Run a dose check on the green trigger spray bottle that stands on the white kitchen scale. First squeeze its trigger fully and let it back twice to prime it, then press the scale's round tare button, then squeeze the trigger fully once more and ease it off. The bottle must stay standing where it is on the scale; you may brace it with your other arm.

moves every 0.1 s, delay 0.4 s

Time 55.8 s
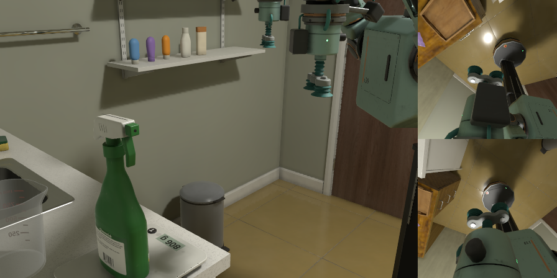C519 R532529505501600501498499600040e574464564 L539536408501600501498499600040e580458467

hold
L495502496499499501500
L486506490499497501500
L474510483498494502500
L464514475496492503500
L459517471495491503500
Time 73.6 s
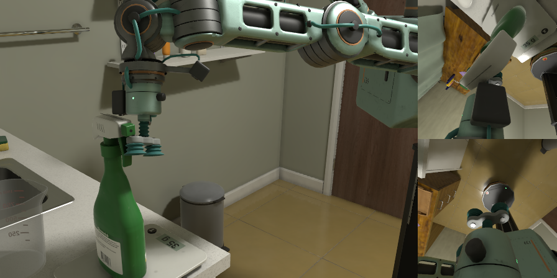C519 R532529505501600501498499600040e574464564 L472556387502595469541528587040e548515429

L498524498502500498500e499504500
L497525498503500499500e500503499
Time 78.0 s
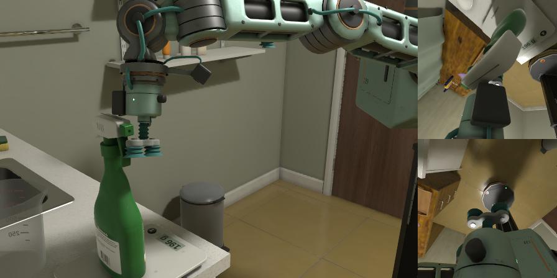C519 R532529504501600501498499600040e574465564 L472556386497596472540526588040e549509431

L529497486
L534494490501500501500
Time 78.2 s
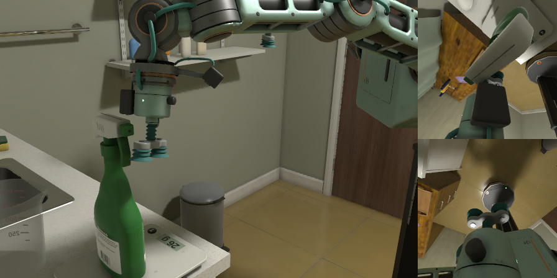C519 R533528505501600501498499600040e574464563 L475555384493597476538524589040e551504430

L534492495501500501500
L529493498501500500500
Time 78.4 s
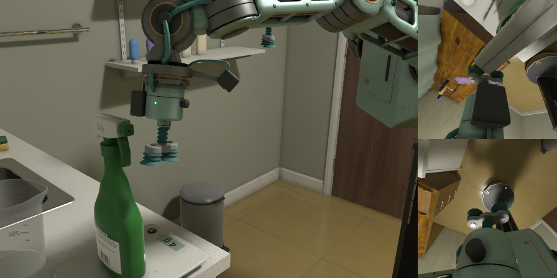C519 R532529504501600501498499600040e574464564 L480555379492597478538523589040e553500430

L521496500501500500500
L513498500
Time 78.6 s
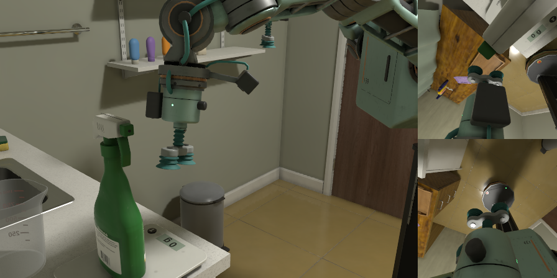C519 R532529504501600501498499600040e574464564 L487555376491597479538523590040e555494431

L506499500
hold
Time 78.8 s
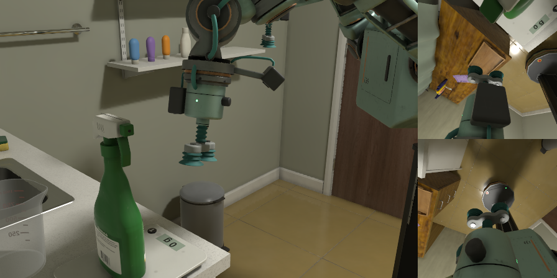C519 R533529505501600501498499600040e574464564 L494553376489597480538523590040e557488435

hold
hold
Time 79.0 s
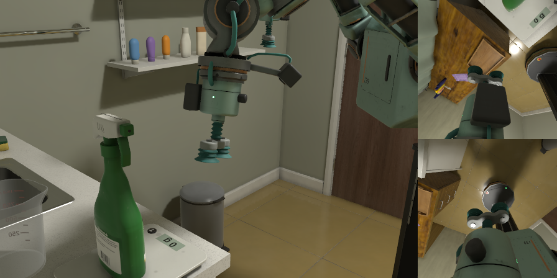C519 R533529505501600501498499600040e574464564 L498552376489597481538522590040e558484437

hold
hold
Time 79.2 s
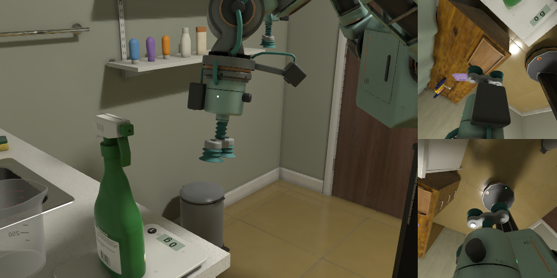C519 R532529504501600501498499600040e574464564 L499552376489598481538522590040e559483438

hold
hold
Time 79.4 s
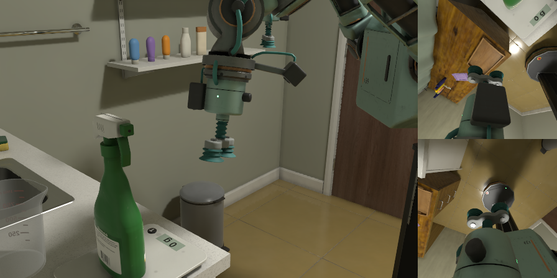C519 R532529505501600501498499600040e574464564 L499552376490598481538522590040e559483438

hold
hold
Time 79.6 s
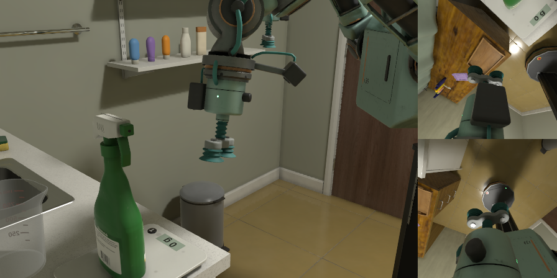C519 R532529505501600501498499600040e574464564 L499552376490598481538522590040e559483438

hold
hold
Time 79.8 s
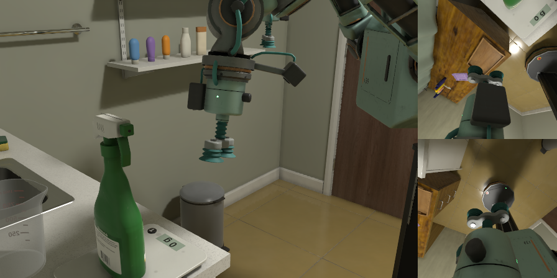C519 R532529504501600501498499600040e574464564 L499552376490598481538522590040e559483438

done
